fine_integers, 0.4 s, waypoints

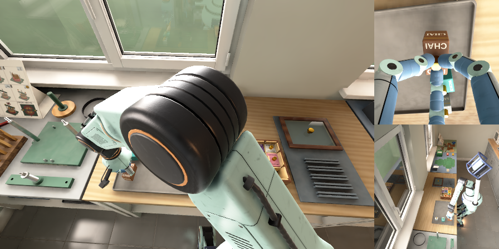R 261 462 95, 0 0 -100, 59 81 0, 8, tips 0 -12 146, 9 6 146, -12 7 145. Base. Head 3 54. Camera 46 215 709, 58 3 -81, 5 -100 0
26069,46181,9492,9762,29834,2,796,0,-1173,14578,895,558,14574,-1164,715,14546,0,0,0,509,9480

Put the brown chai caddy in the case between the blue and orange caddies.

27742,37076,14274,9925,29787,43,2344,0,1393,12865,-2087,-1235,11983,1842,-1063,12014,-26,32,-1,514,9478
